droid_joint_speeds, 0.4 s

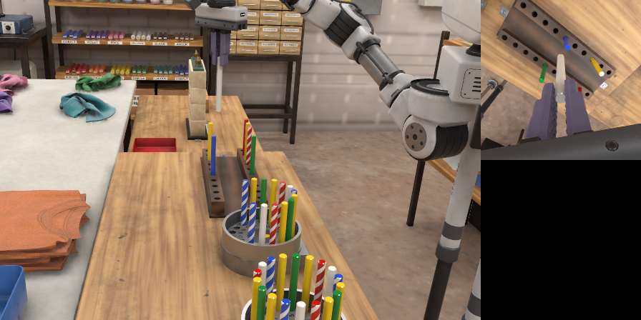R joints 53 119 -70 81 -63 112 -30, 726 -46 329, 0 -1 -100, 93 -36 0, 10. Torso joints 576. Base. Camera 463 1104 555, 16 -91 -37, -98 -19 4

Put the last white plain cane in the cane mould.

[-0.21, 0.13, 0.06, 0.31, 0.24, -0.12, 0.58, 1.00, 0.000, 0.000, 0.000, 0.000]
